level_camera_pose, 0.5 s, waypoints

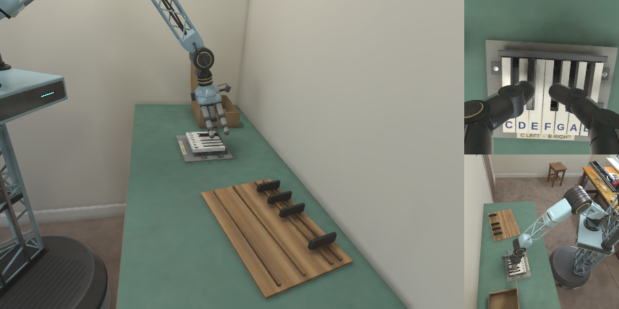R -44 452 1106, 19 98 7, 32 0 -95, 17, tips 0 -21 176, 30 121 160, 0 19 178, -30 123 158. Base. Camera 555, 5 47 88, 100 -10 0
R489613527519598507532500405017t500500500i500500500m500500500r500500500 B500500500

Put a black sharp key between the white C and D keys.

R513608488541591510537493407023t500496500i500502498m500503500r500502498
